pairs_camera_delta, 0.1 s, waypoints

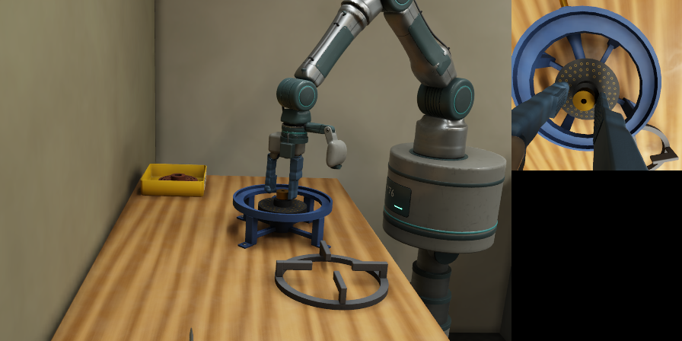R 87 57 1391, -5 97 25, 88 16 -45, 46. Camera 522, 4 -96 -26

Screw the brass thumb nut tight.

position x=+3 y=-3 z=+9 rotation rx=+1.8 ry=-26.5 rz=-7.0
